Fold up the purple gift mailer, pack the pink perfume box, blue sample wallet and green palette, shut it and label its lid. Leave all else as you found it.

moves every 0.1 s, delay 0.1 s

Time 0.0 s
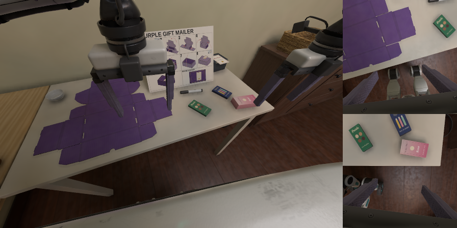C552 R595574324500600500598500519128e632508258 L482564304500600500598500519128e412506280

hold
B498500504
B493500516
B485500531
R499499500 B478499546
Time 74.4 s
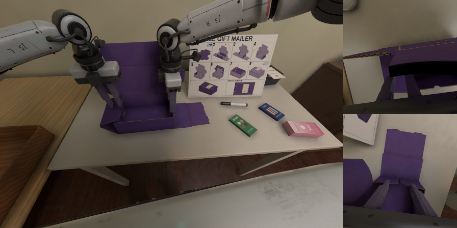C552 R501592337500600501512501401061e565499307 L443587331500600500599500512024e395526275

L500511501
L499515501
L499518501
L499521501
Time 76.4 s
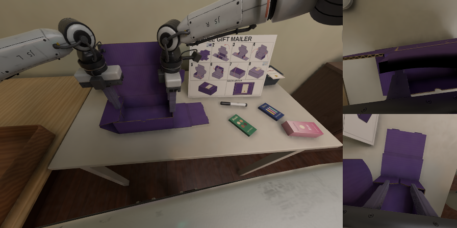C552 R501593338499600501512501401062e564499308 L444591333501600501599499512000e394528276

hold
L498529501
hold
hold
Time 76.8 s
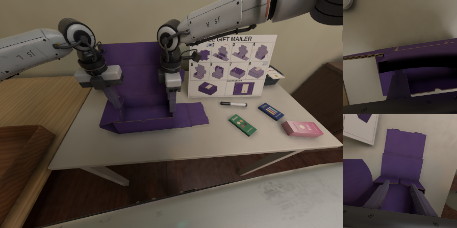C552 R501593338499600501512501401062e564499308 L444591333501600501599499512000e394528276

hold
hold
hold
hold
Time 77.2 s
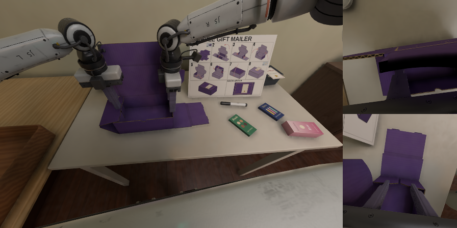C552 R501593338499600501512501401062e564499308 L444591333501600501599499512000e394528276

hold
hold
hold
hold
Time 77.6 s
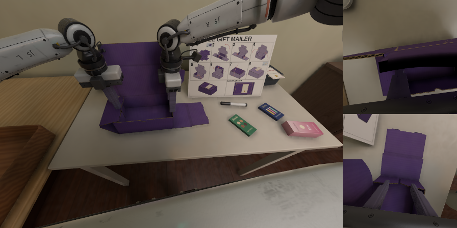C552 R501593338499600501512501401062e564499308 L444591333501600501599499512000e394528276

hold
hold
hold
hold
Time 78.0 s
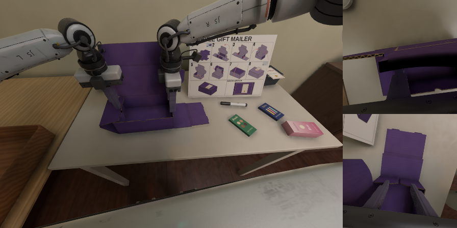C552 R501593338499600501512501401062e564499308 L444591333501600501599499512000e394528276

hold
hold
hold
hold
